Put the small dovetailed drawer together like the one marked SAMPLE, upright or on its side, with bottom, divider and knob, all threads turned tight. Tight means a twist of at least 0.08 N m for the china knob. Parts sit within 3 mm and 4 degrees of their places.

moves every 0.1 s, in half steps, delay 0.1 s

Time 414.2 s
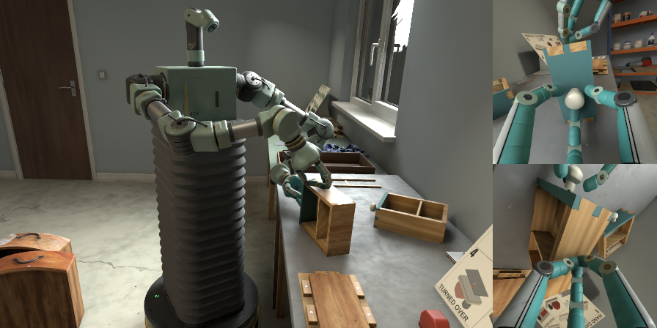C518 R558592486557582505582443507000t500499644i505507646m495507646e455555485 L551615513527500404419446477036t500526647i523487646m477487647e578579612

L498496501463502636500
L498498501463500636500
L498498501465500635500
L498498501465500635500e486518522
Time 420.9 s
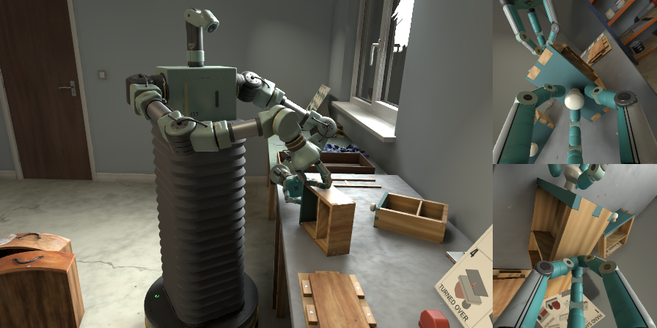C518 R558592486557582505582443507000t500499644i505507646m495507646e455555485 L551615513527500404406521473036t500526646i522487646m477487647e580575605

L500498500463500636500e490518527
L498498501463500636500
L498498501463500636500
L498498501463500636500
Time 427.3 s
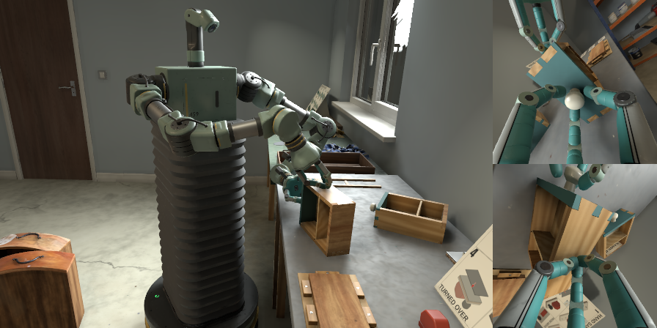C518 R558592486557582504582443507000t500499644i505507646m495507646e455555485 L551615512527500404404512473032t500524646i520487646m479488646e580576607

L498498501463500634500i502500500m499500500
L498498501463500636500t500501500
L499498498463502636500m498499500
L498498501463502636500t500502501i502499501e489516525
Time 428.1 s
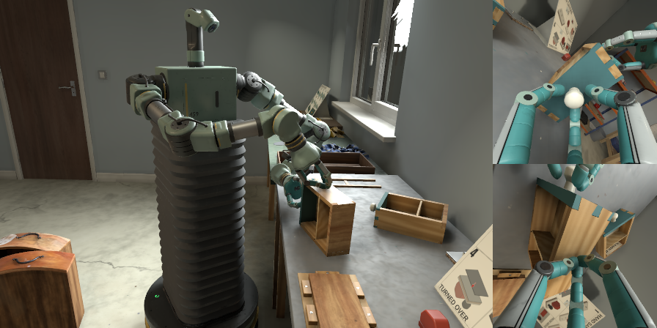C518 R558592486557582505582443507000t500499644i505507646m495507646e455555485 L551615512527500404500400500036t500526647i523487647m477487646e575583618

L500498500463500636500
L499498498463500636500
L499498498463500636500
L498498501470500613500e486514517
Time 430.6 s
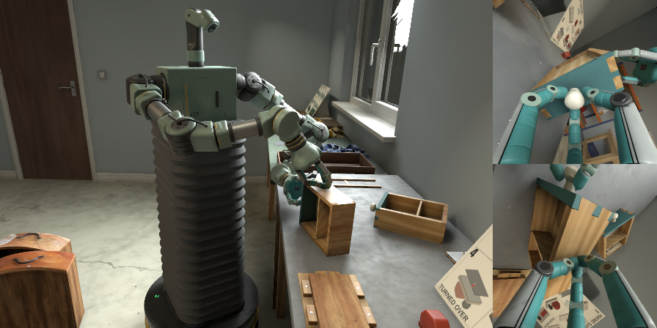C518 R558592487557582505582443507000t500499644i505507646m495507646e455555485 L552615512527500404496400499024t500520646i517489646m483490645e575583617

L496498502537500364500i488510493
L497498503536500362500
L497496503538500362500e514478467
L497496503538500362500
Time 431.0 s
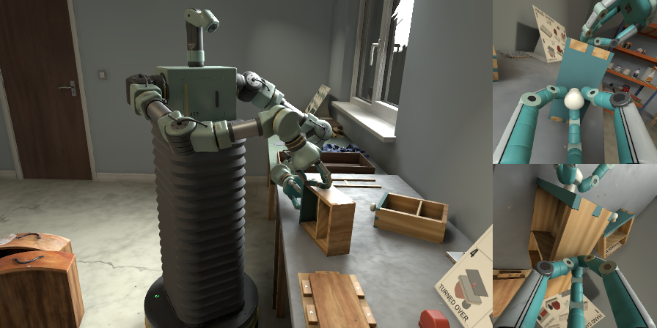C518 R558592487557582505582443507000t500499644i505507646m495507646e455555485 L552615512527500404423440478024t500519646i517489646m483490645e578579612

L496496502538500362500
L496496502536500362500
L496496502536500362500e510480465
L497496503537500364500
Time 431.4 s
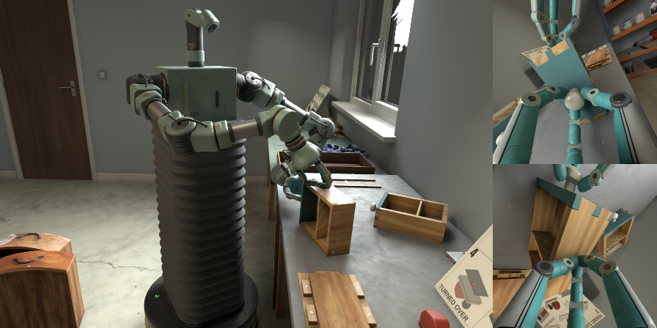C518 R558592487557582505582443507000t500499644i505507646m495507646e455555485 L552615512527500404404506473024t500519646i517489646m483490645e580577608

L496496502535500370500
L496496502525500405500
L496496502515500447500
Li490510494m512505495
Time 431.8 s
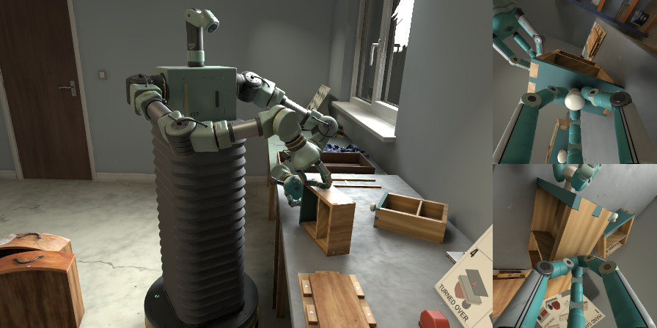C518 R558592487557582505582443507000t500499644i505507646m495507646e455555485 L552615512527500404429567480024t500520646i516489646m482490645e581574603

hold
L495496504499500498500
hold
hold
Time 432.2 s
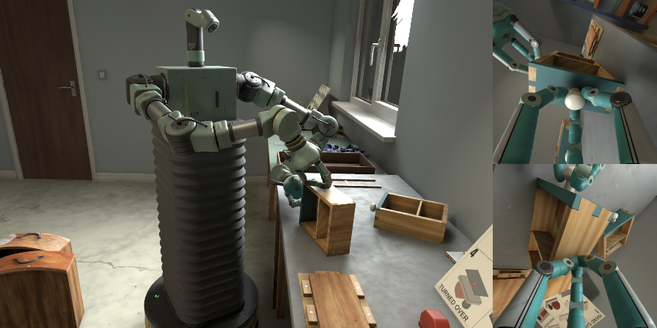C518 R558592487557582505582443507000t500499644i505507646m495507646e455555485 L552615512527500404432571481024t500520646i517489646m483490646e581573602

hold
L498498501500500500500
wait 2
Li490510494m511504495
L498498501
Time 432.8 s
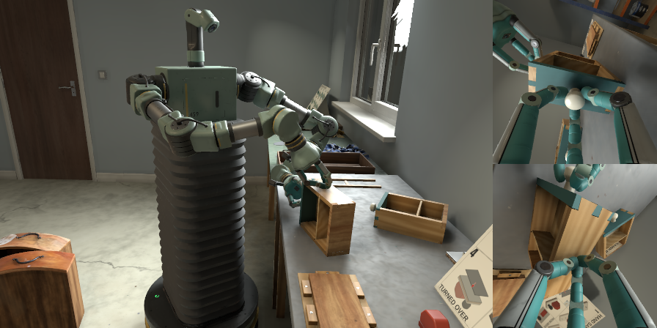C518 R558592487557582505582443507000t500499644i505507646m495507646e455555485 L552615512527500404433571481024t500520646i517490646m483490646e581573602

hold
Ri470479471
Rt500521484m531479470
Lt500494497i492507496m507503497
Rm531478470 L496496502t500498499i498502499m502501499
L495496503t500501500i501500500m499500500
Ri469478471 Lt500502500i502499500m498499500
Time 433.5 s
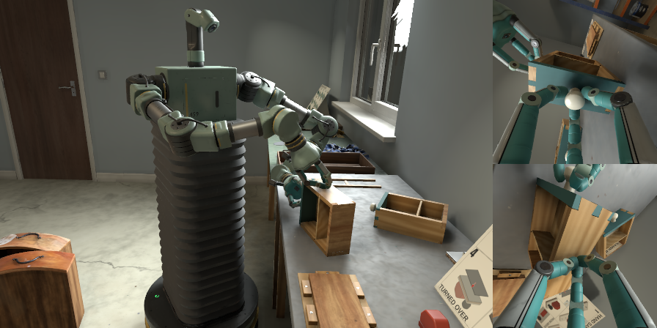C518 R558592487557582505582443507000t500499644i505507646m495507646e455555485 L552615512527500404432571481025t500521646i518490646m483489646e581573602

Lt500503500i503499500m497498500
Lt500503500i503499500
hold
L498498501i501499500
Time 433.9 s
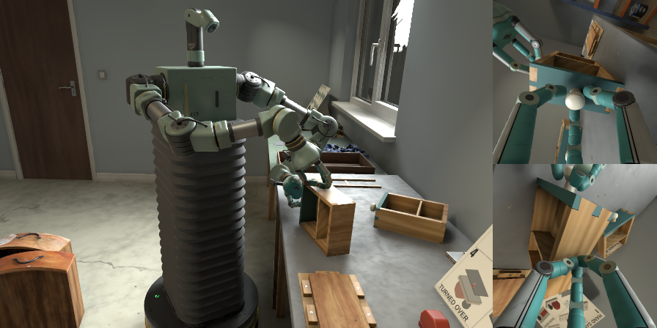C518 R558592486557582505582443507000t500499644i505507646m495507646e455555485 L551615512527500404432571481032t500524646i521488646m479488646e581574602

L498498501498500510500t500501500i501499500m499500500
L498498501487500548500t500501500i501499500
L498498501477500588500m498499500
L498498501468500618500t500501500
L500498500465500629500e493516528
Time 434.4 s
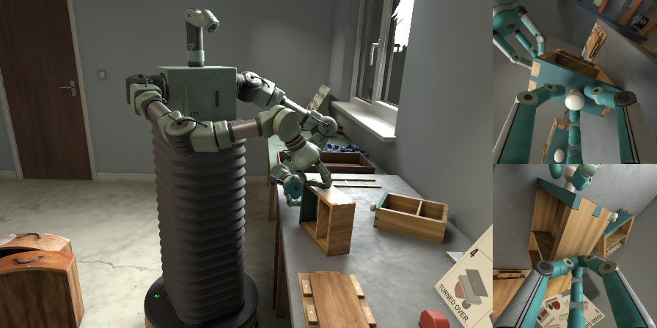C518 R558592486557582505582443507000t500499644i505507646m495507646e455555485 L551615512527500404415547476035t500525646i522487646m478487646e580576606

L500498500464500633500
L500498500463500634500
L498498501463500636500m500500501
L498498501463500636500
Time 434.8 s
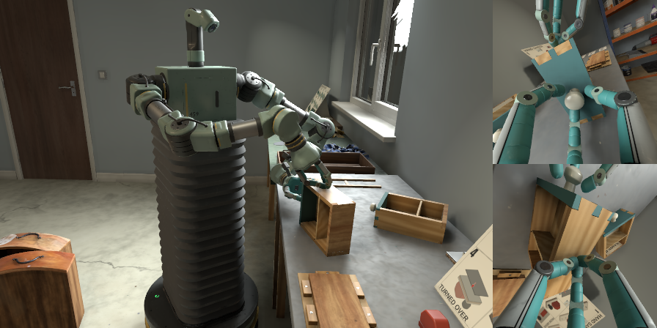C518 R558592486557582505582443507000t500499644i505507646m495507646e455555485 L551615512527500404406481473036t500526646i522487646m477487646e579578609

L498498501463500636500e489516525
L498498501463500636500
L500498500463500636500
L500498500463500636500
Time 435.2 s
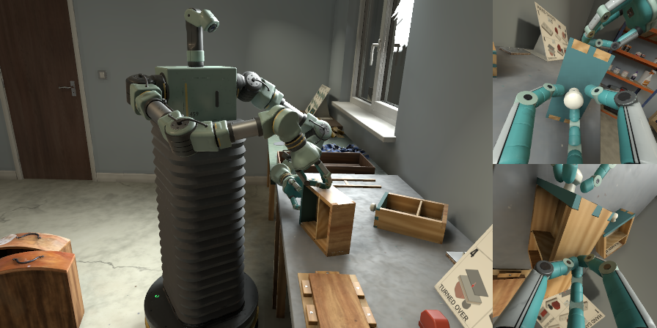C518 R558592486557582505582443507000t500499644i505507646m495507646e455555485 L551615512527500404448416485036t500526646i522487646m477487647e577581614

L500498500463500634500e486518522
L498498501463500634500
L498498501463500636500
L498498501463500636500
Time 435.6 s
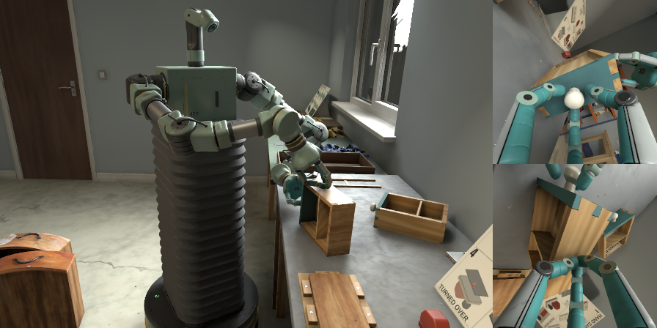C518 R558592486557582505582443507000t500499644i505507646m495507646e455555485 L552615512527500404521402506036t500526646i522487646m477487647e575584618

L498498501463500636500e483520521
L497498499466500626500
L497498499477500588500
L498498501487500548500
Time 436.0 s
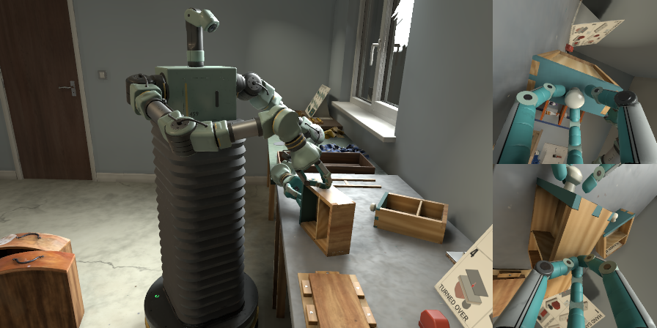C518 R558592487557582505582443507000t500499644i505507646m495507646e455555485 L551615512527500404585454524036t500526646i522487646m477487647e571588623

hold
hold
hold
Lm501501499
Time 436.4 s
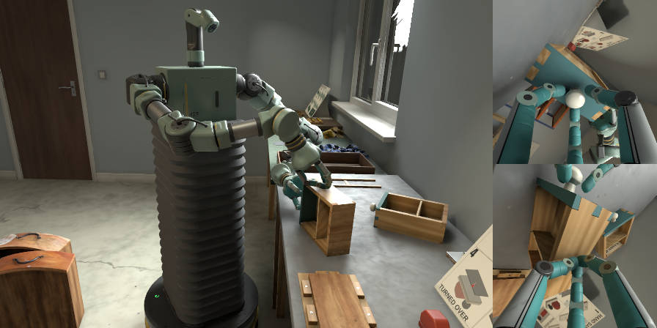C518 R558592486557582505582443507000t500499644i505507646m495507646e455555485 L551615512527500404590466526036t500526646i522487646m477487647e571588624

Lt500496500i496502500m505503499
L499498498m505503500
Lt500496500
Lt500496500i496502500m503502500
Lt500498499i496502498m503502498
Lt500494497i492505496m507504496
Lt500492496i489507494m510506494
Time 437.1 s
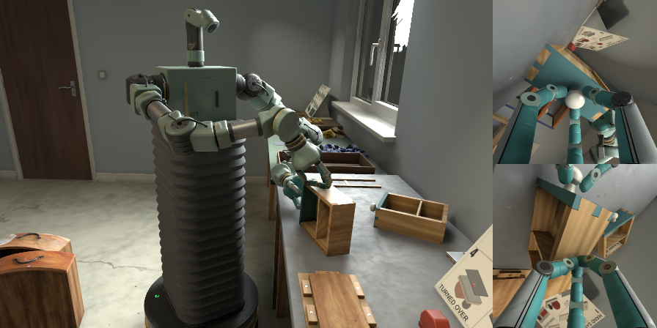C518 R558592486557582505582443507000t500499644i505507646m495507646e455555485 L552615512527500404590466526027t500522647i519489647m482490647e571588623

hold
L498498501508500474500t500492497
L498498501519500432500
L498498501528500394500i489507495m510505496e519480478
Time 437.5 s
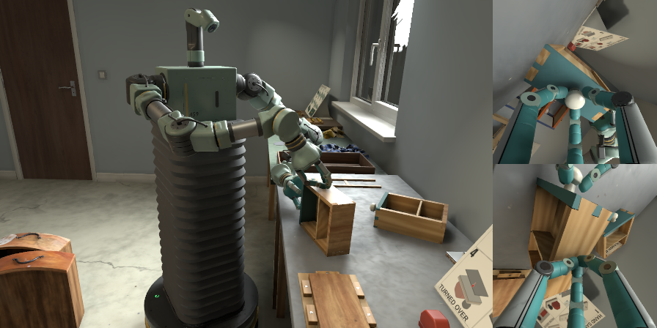C518 R558592487557582505582443507000t500499644i505507646m495507646e455555485 L552615512527500404588459525024t500521646i518490646m483491645e571588623

L498498501534500374500t500491497
L498498501536500367500
L496498502537500364500m510506495
L496498502537500364500t500492496i488508494e519480474
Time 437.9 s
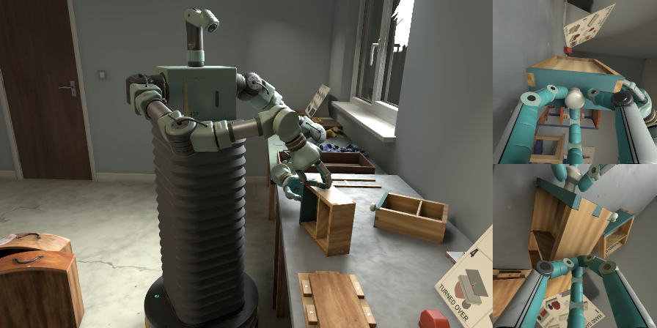C518 R558592486557582505582443507000t500499644i505507646m495507646e455555485 L552615512527500404549414514024t500521646i518489646m483490645e573585620

L498496501537500364500
L498496501537500364500
L498496501537500364500e517478470
L497496503537500364500
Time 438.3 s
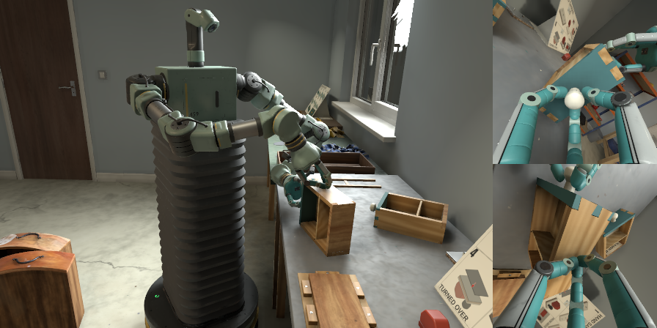C518 R558592486557582505582443507000t500499644i505507646m495507646e455555485 L552615512527500404475403493024t500520645i518489646m483490646e576582616

L496496502537500364500
L496496502537500364500
L496496502537500364500e512480468
L496496502537500364500
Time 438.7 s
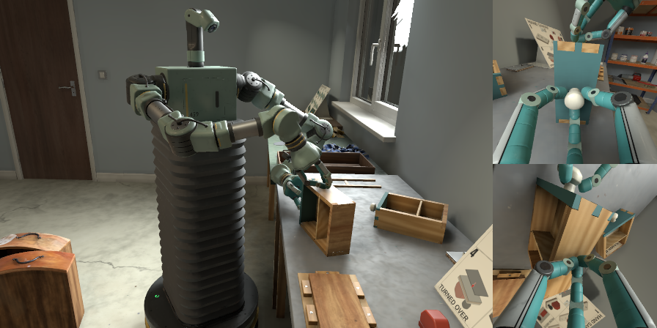C518 R558592487557582505582443507000t500499644i505507646m495507646e455555485 L552615512527500404416451476024t500520645i517488646m483490646e578579611

L496496502537500364500i490510494m512506495
L496496502537500364500e510478465
L496496502537500364500
L496496502529500390500
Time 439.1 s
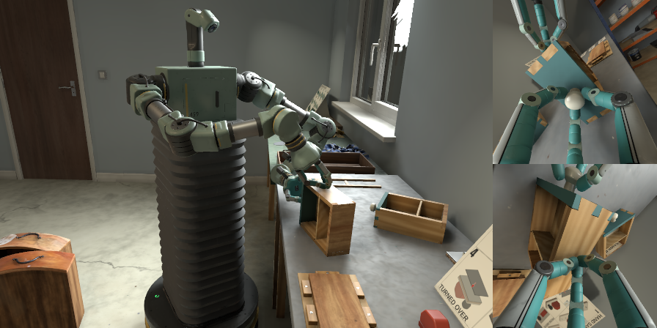C518 R558592487557582505582443507000t500499644i505507646m495507646e455555485 L552615512527500404411537475024t500520645i517489646m483490646e581575605

L496496502517500433500
hold
hold
hold
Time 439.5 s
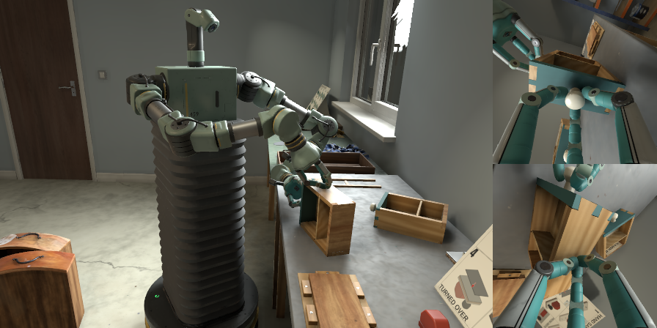C518 R558592487557582505582443507000t500499644i505507646m495507646e455555485 L552615512527500404432571480024t500521645i517490646m483491646e581574603

L495498503500502500500
hold
hold
L498498501500500500500
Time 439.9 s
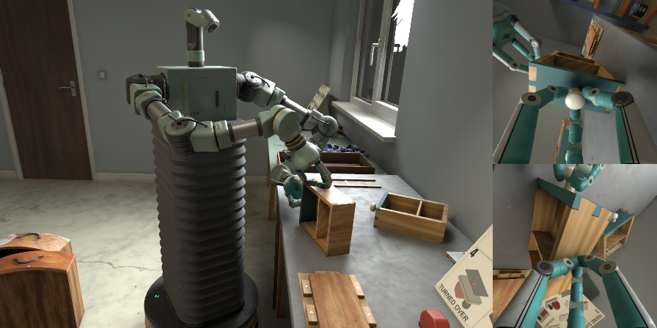C518 R558592487557582505582443507000t500499644i505507646m495507646e455555485 L552615512527500404433572481024t500521645i517490646m483491646e581573603

hold
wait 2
L498498501500500500500m511504495
hold
Ri470479471
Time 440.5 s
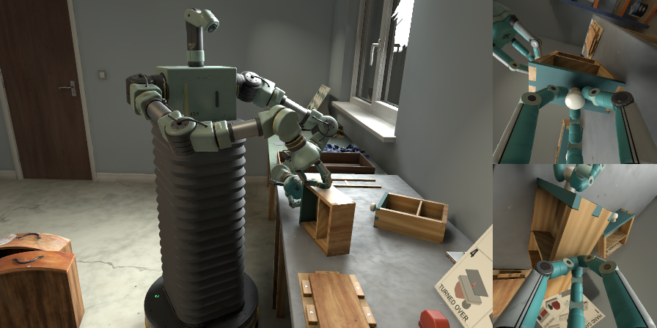C518 R558592487557582505582443507000t500499644i505507646m495507646e455555485 L552615512527500404433572481024t500521645i517490646m483490646e581573603

hold
Lt500492497i491508494m510504495
R498512501 Lt500497499i496504498m505502498
L495496503499500503500t500501500i500499500m499500500
Ri469478471 Lt500502500i501499500m498499500
Lt500503500i502499500m498499500
Li502499500m499499500
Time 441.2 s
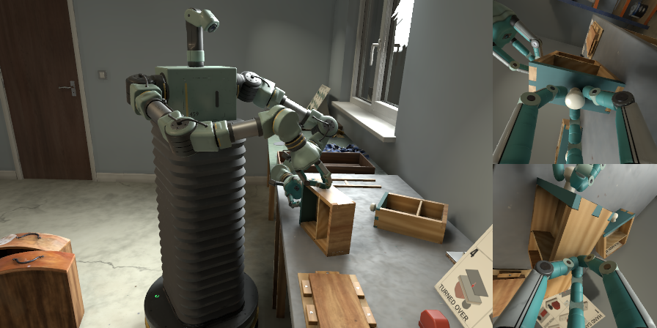C518 R558592487557582505582443507000t500499644i505507646m495507646e455555485 L552615512527500404432571481028t500523646i518489646m481489646e581574603

hold
L497498499t500499500
Lm500500499
L497498499492500530500
L498498501481500573500
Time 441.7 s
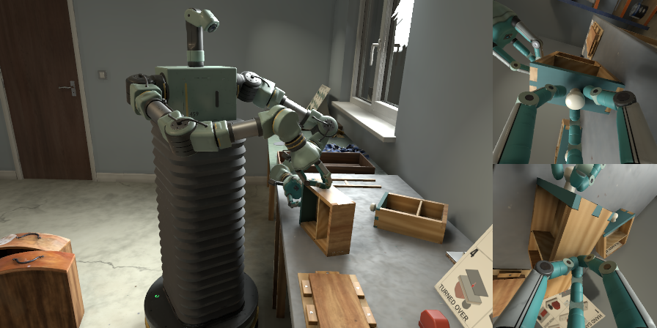C518 R558592486557582505582443507000t500499644i505507646m495507646e455555485 L551615512527500404430569480031t500523646i520488646m480488646e581574603

L498498501471500608500
L500498500466500626500e491518528
L500498500464500633500m501501500
L500498500463500636500
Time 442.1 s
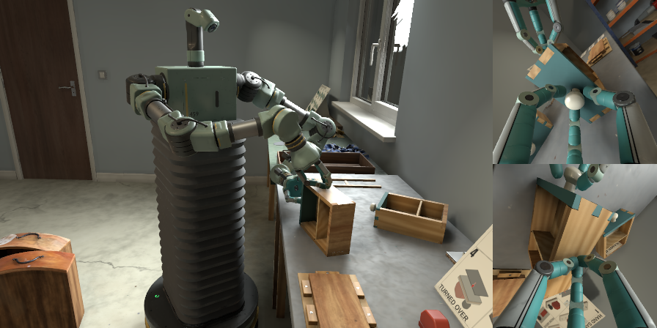C518 R558592486557582505582443507000t500499644i505507646m495507646e455555485 L551615512527500404404508473031t500523646i520488646m480488646e580577608

L498498501463500636500
L498498501463500636500e489518525
L498498501463500636500
L498498501463500636500
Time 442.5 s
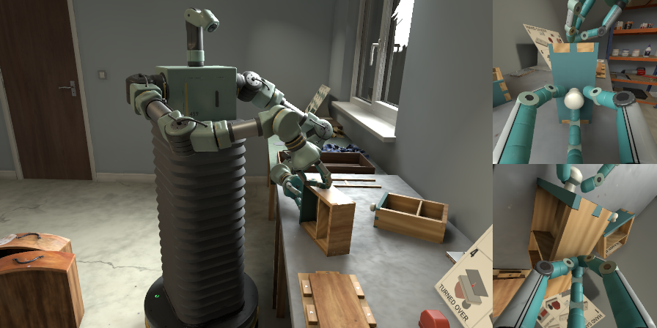C518 R558592486557582505582443507000t500499644i505507646m495507646e455555485 L551615512527500404428434480030t500523646i520488646m480488646e578580613

L498498501463500636500
L498498501463500636500i501500500m499499500e487518524
L498498501463500636500
L499498498463500634500t500501500m498499500
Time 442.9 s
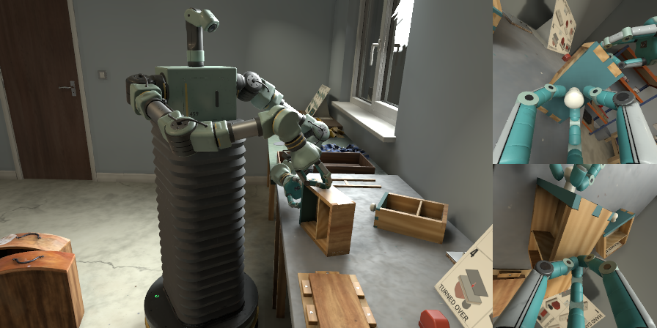C518 R558592486557582505582443507000t500499644i505507646m495507646e455555485 L551615512527500404495400499031t500523646i521488646m480488646e575583617

L499498498463500636500
L498498501463500636500t500502500i501499500m498499500e485518520
L498498501463500636500t500502501
L498498501464500633500t500502501m499499501
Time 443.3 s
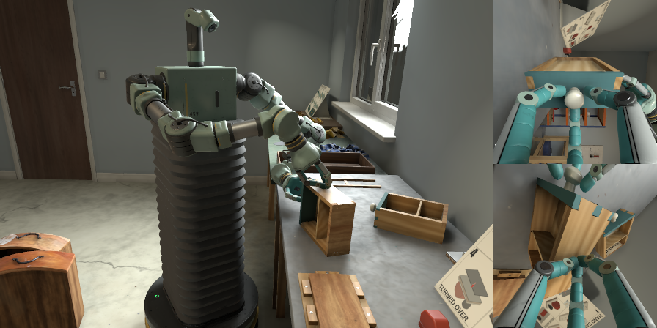C518 R558592486557582505582443507000t500499644i505507646m495507646e455555485 L551615512527500404565426518034t500525646i522487646m478487646e572586621

L498498501472500606500i501499501
L498498501483500563500
Li501500500
hold
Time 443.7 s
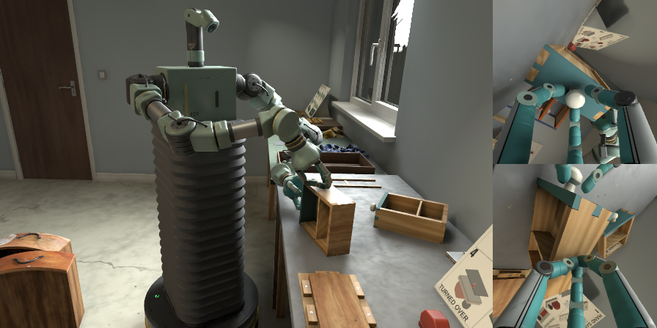C518 R558592486557582505582443507000t500499644i505507646m495507646e455555485 L551615512527500404590466526037t500526647i523487647m477487647e570589624

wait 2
Lt500495500i496502500m505503500
hold
Lt500495500
L499498498t500499500i496502500m503502500
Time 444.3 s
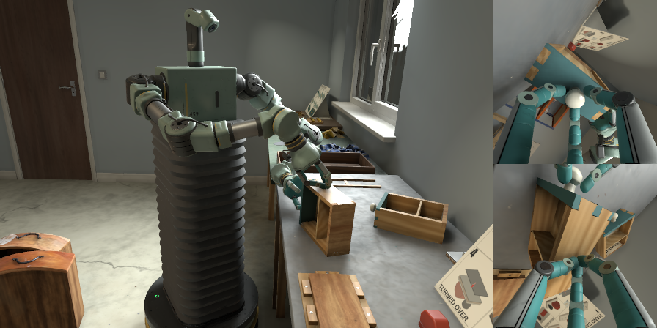C518 R558592486557582505582443507000t500499644i505507646m495507646e455555485 L551615512527500404591466526029t500523647i520488646m481489647e570589624

Lt500496499i496502499m504503498
Lt500492497i492505496m509505495
Lt500488495i488507494m513508493
Lt500490495i489507494m511507494
L498498501504500489500t500493497i493505497m507504497
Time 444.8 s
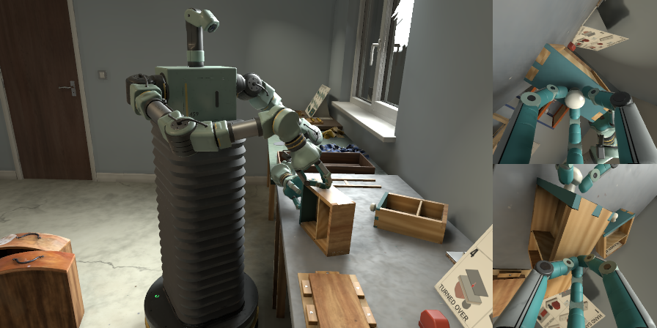C518 R558592486557582505582443507000t500499644i505507646m495507646e455555485 L552615512527500404590466526024t500521646i518489646m484490646e570589624

L498498501512500455500
L499498503521500417500e516484482
L498498501529500390500i493505496
L498498501532500379500
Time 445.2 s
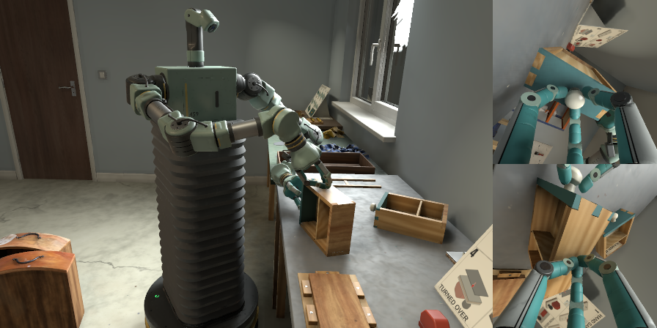C518 R558592486557582505582443507000t500499644i505507646m495507646e455555485 L551615512527500404582448523025t500521646i518489646m484490646e571588623

L498498501533500377500
L498498501533500377500e517480475
L498498501533500377500i492506496m508505496
L498496501533500377500m507505496
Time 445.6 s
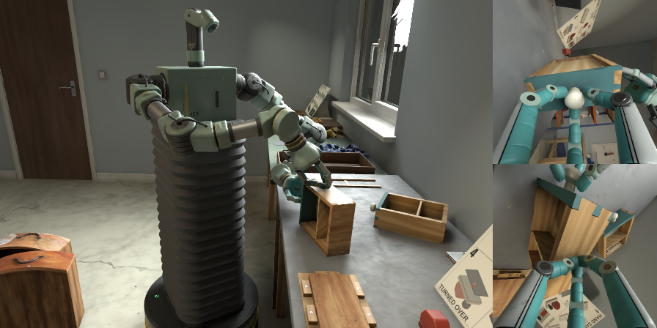C518 R558592486557582505582443507000t500499644i505507646m495507646e455555485 L551615512527500404521402506025t500521646i518489646m484490646e575584618

L498496501533500377500i493506496
L498496501533500377500e516480473
L498496501533500377500
L499496503531500376500
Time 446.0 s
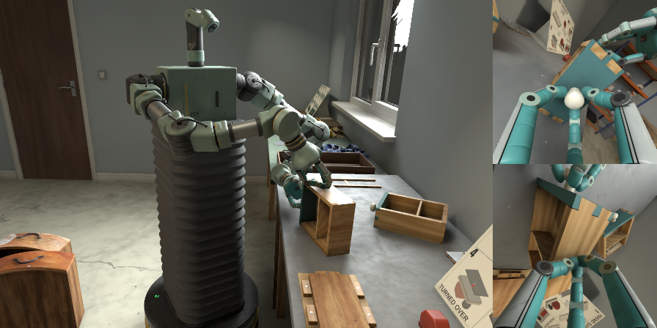C518 R558592486557582505582443507000t500499644i505507646m495507646e455555485 L552615512527500404453413487025t500520646i518489646m483490646e577581614

L497496503531500376500
L496496502532500382500e511482471
L496496502526500400500i492508496m509505496
L496496502522500419500t500492497i491509495m511506495
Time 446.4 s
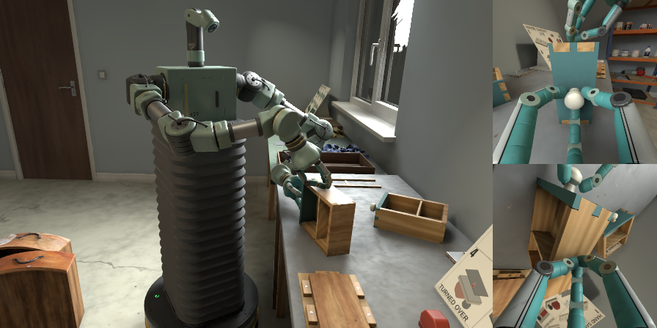C518 R558592487557582505582443507000t500499644i505507646m495507646e455555485 L552615512527500404410465475025t500520646i518488646m483490646e579578610

L496496502517500433500t500491496i490510494m513507494
L496496502516500440500
L496496502514500441500
L496496502515500442500
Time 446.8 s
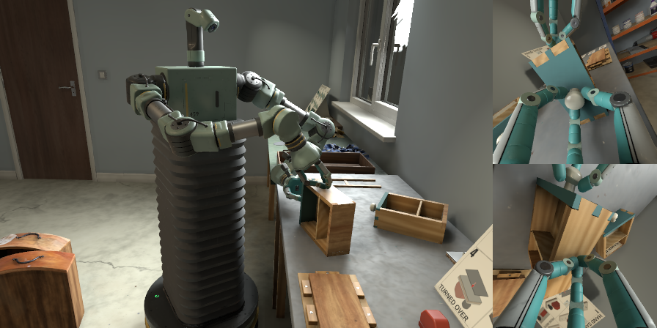C518 R558592487557582505582443507000t500499644i505507646m495507646e455555485 L552615512527500404404501473024t500520646i517489645m483490646e579577608

L496496502515500442500
L496496502515500442500e506488480
L496496502514500441500
L496496502516500440500
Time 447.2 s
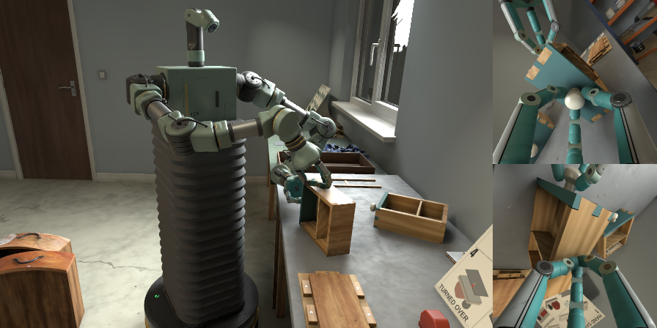C518 R558592487557582505582443507000t500499644i505507646m495507646e455555485 L552615512527500404411539475024t500520646i517489645m483490646e580575605

L496496502516500440500
L495496503515500447500
L495496503510500465500
Li492510495m514504494
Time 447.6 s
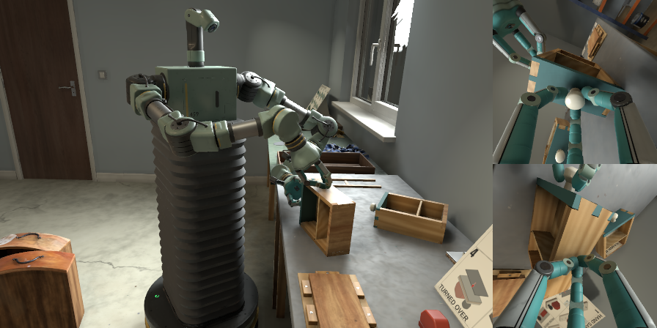C518 R558592487557582505582443507000t500499644i505507646m495507646e455555485 L552615512527500404427565479024t500520646i517489645m482491646e581574603

hold
hold
hold
L498498501500500500500
hold
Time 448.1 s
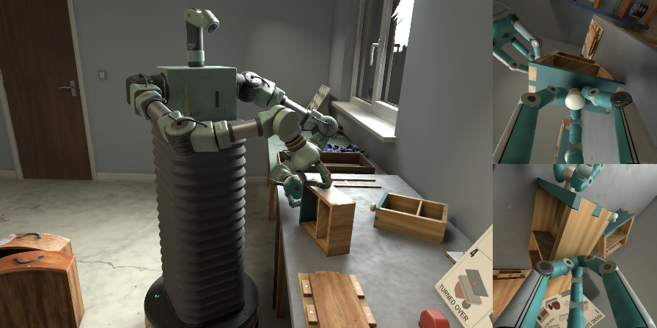C518 R558592487557582505582443507000t500499644i505507646m495507646e455555485 L552615512527500404432571481024t500520646i516489645m482491646e581574603

Li493511495m515503494
hold
L498498501
hold
Ri470479471
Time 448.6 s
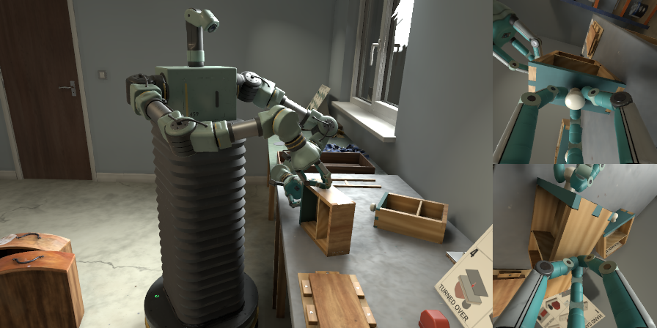C518 R558592486557582505582443507000t500499644i505507646m495507646e455555485 L552615512527500404432571481024t500520646i517490645m483491646e581574603

hold
Lt500492497i493508496m511503496
Lt500496498i497504498m505501498
L495496503t500501500i501500500m499500500
Ri469478471 Lt500502500i502499500m498499500
Lt500503500i503499500m498498500
Lt500503500i503499500m498498500
Li501499500m499499499
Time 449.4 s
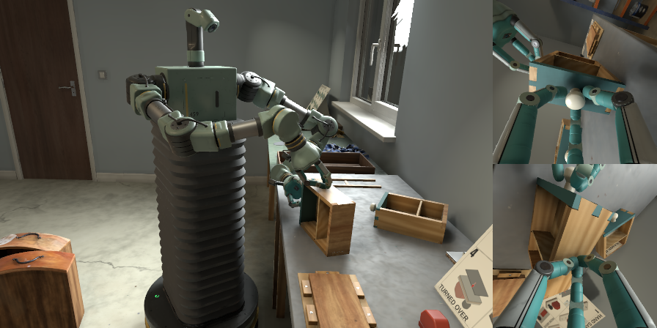C518 R558592486557582505582443507000t500499644i505507646m495507646e455555485 L552615512527500404432571481030t500523646i519488646m480490646e581574603

hold
L498500501499500503500
L498500501489500534500
L498498501480500575500i501500500m499499500
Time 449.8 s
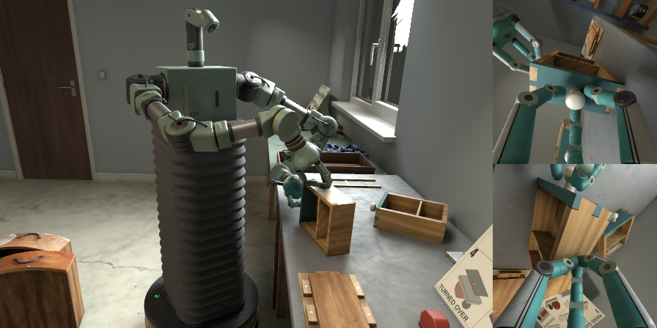C518 R558592486557582505582443507000t500499644i505507646m495507646e455555485 L551615512527500404429568480032t500525646i520487646m479489646e581574603

L500498500471500608500
L500498500466500626500e493516528
L498498501464500631500t500501500i501500501m499499501
L498498501464502633500i502499501
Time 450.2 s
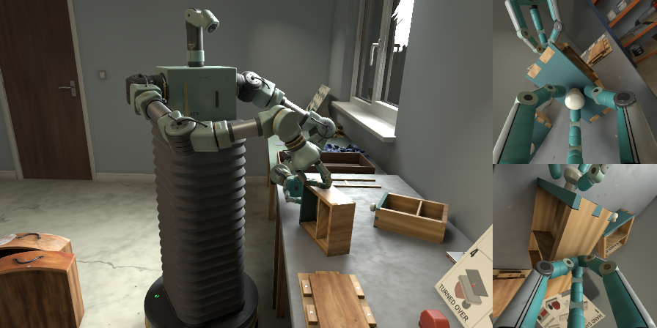C518 R558592486557582505582443507000t500499644i505507646m495507646e455555485 L552615512527500404405517473034t500525646i521487646m478488646e580576607

L498498501464502633500m499499501
L500498500465500630500
L500498500474500600500e491514515
L498498501483500559500
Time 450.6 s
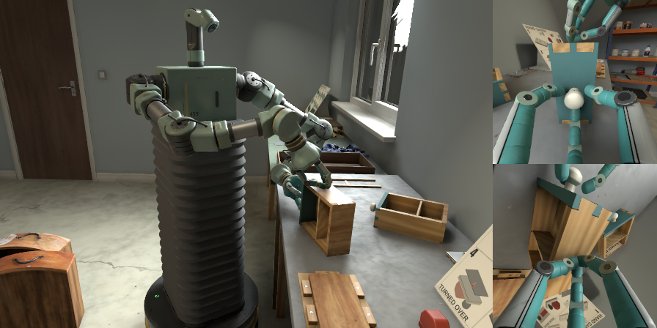C518 R558592486557582505582443507000t500499644i505507646m495507646e455555485 L552615512527500404421443478036t500526646i522487647m477487647e578579612

L497496499
hold
hold
hold
